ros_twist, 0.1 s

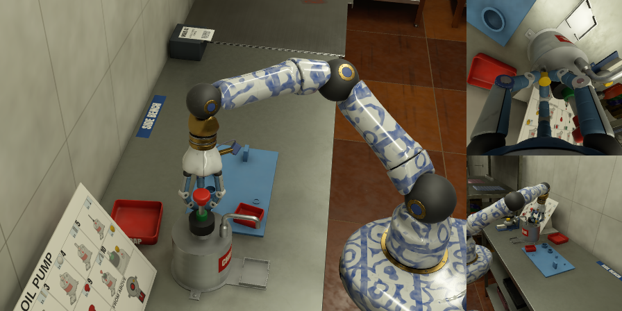R 570 73 166, -1 21 -98, -24 95 21, 15, tips 0 -15 145, 14 8 146, -14 8 145. Base. Camera 374 1039 1159, 10 -75 -65, -99 -15 2

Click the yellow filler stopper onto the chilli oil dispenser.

twist: {linear: {x: 0.004, y: 0.009, z: -0.024}, angular: {x: -0.08, y: 0.03, z: -0.08}}
gripper: {position: 0.000}
thumb: {thumb_x: 0.000, thumb_y: 0.000, thumb_z: 0.000}
index: {index_x: 0.000, index_y: 0.000, index_z: 0.000}
middle: {middle_x: 0.000, middle_y: 0.000, middle_z: 0.000}
cmd_vel: {linear: {x: 0.000, y: 0.000}, angular: {z: 0.00}}
